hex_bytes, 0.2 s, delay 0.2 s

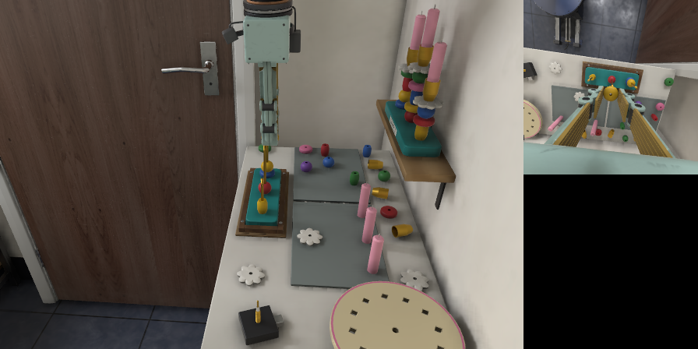R 15 402 802, 2 100 0, 8 -1 100, 37. Base. Camera 599, 0 54 84, 100 1 0

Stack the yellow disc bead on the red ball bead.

80C7FC82E800800800D15800800800
